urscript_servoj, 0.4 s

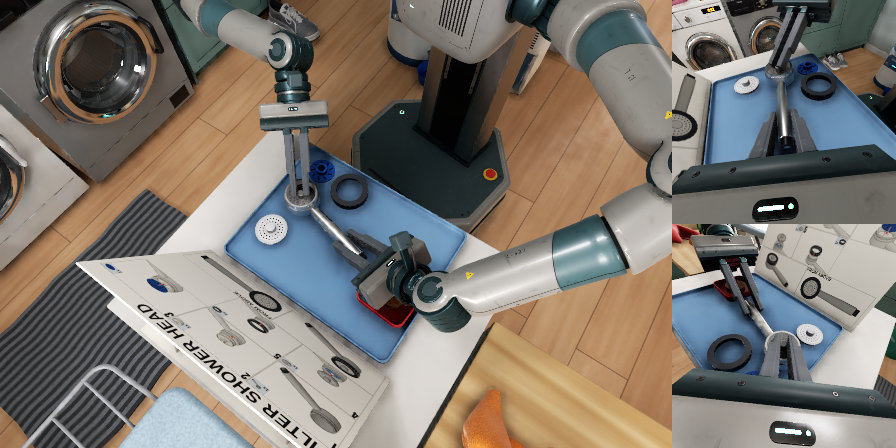R joints 74 33 -81 128 -147 60 57, 598 54 51, 58 62 -53, 73 -68 0, 12. L joints -66 133 40 93 -4 49 -104, 609 191 26, -6 -82 -58, -100 7 0, 26. Torso joints 532. Base. Camera 836 433 806, -28 -33 -90, -70 71 -4
servoj([1.2933, 0.5675, -1.4217, 2.2378, -2.5571, 1.0466, 0.9870]) # right
rq_move(231) # right
servoj([-1.1591, 2.3215, 0.7002, 1.6246, -0.0776, 0.8606, -1.8192]) # left
rq_move(203) # left
set_torso([0.532])
set_base([0.000, 0.000, 0.0000])

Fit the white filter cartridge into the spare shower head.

servoj([1.2848, 0.5670, -1.4231, 2.2378, -2.5669, 1.0454, 0.9869]) # right
rq_move(255) # right
servoj([-1.1580, 2.3215, 0.6995, 1.6256, -0.0780, 0.8593, -1.8182]) # left
rq_move(255) # left
set_base([0.000, 0.000, 0.0001])
